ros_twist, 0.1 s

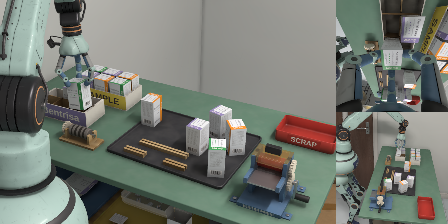R 478 235 144, -9 -11 -99, 88 -47 -3, 50, tips 0 -33 146, 29 16 146, -28 16 146. Base. Camera -675 -732 843, 77 43 -48, 49 -87 0

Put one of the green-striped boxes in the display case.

twist: {linear: {x: -0.007, y: -0.011, z: -0.034}, angular: {x: 0.12, y: -0.06, z: 0.00}}
gripper: {position: 0.035}
thumb: {thumb_x: 0.000, thumb_y: 0.000, thumb_z: 0.000}
index: {index_x: 0.000, index_y: 0.000, index_z: 0.000}
middle: {middle_x: 0.000, middle_y: 0.000, middle_z: 0.000}
cmd_vel: {linear: {x: 0.000, y: 0.000}, angular: {z: 0.00}}
